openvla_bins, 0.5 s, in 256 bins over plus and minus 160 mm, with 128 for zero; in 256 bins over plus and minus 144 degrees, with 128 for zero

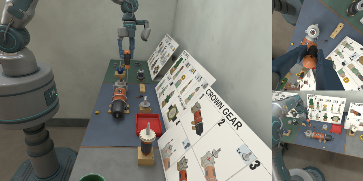R -33 -181 896, 0 96 30, 96 -9 27, 32. Base. Camera 513, 4 -88 -48

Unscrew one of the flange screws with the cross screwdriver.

129 128 127 137 127 130 2 128 128 128
